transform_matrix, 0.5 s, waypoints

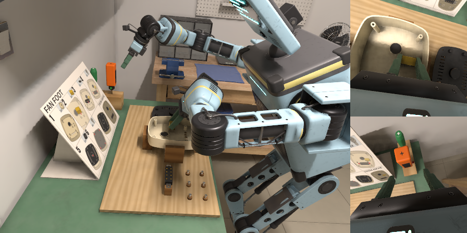R 674 -345 1035, 52 -4 -85, -8 -100 0, 76. L 463 -38 899, 52 -4 -85, -7 -100 0, 35. Base. Camera 572 849 1450, -11 -86 -50, -99 8 9
right matrix: 0.848 -0.085 0.523 0.674 -0.073 -0.996 -0.042 -0.345 0.524 -0.003 -0.852 1.035; gripper: 0.076
left matrix: 0.852 -0.066 0.519 0.463 -0.055 -0.998 -0.037 -0.038 0.520 0.003 -0.854 0.899; gripper: 0.035
base: 0.000 0.000 0.000

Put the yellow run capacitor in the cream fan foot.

right matrix: 0.848 -0.075 0.525 0.674 -0.065 -0.997 -0.038 -0.345 0.526 -0.002 -0.850 1.035
left matrix: 0.857 -0.058 0.512 0.464 -0.043 -0.998 -0.041 -0.039 0.514 0.013 -0.858 0.896; gripper: 0.000
